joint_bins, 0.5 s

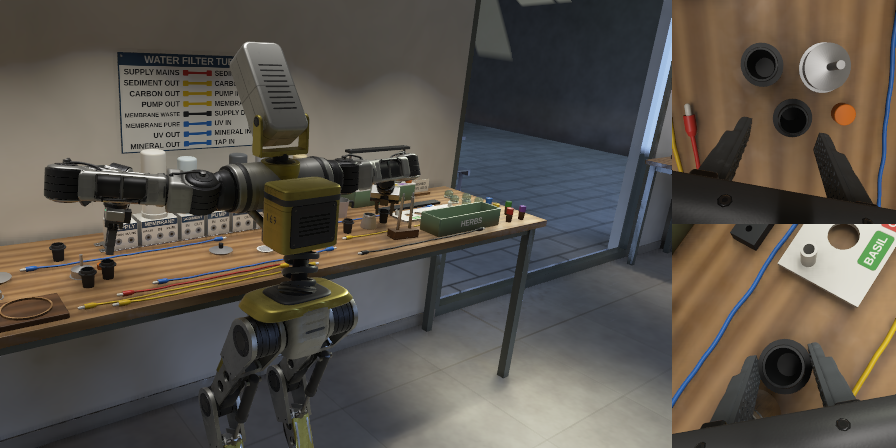R joints 87 85 -108 60 -94 44 -152, 405 -733 56, 34 -36 -87, -73 -69 0, 46. L joints 109 72 -117 120 -98 85 -59, 377 345 102, 5 16 -99, 96 -28 0, 61. Torso joints 377. Base. Camera -1235 821 727, 74 -59 -31, -61 -79 7

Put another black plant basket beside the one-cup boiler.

123 125 126 124 133 122 127 139 128 128 128 128 128 128 128 140 128 128 128 128
